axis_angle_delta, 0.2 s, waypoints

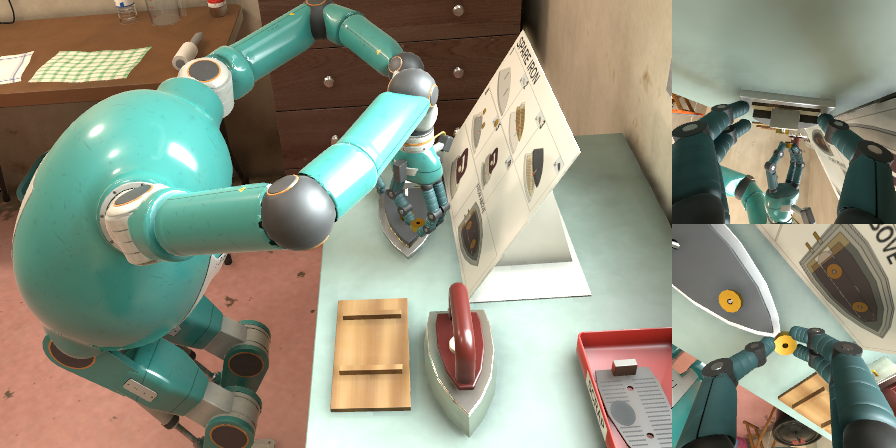R 508 -131 70, 0 -1 -100, 76 -65 1, 16, tips 0 -17 145, 12 14 146, -12 17 146. L 490 51 25, -5 -79 -61, 100 -1 -7, 76, tips 0 47 146, 12 -46 147, -12 -46 147. Base. Camera 495 -1163 830, -10 80 -59, 99 5 -9

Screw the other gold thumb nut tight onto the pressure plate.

right position: -0.4 5.2 0.5; rotation: 0.00 0.00 1.00 19.5; gripper: 0.1; thumb: 0.0 1.2 -0.4; index: 0.0 -0.8 -0.3; middle: 0.0 -1.0 -0.3
left position: -0.1 0.1 -0.9; rotation: 0.40 0.91 -0.07 1.6; gripper: 7.4; thumb: 0.0 0.0 0.1; index: 0.0 0.2 0.0
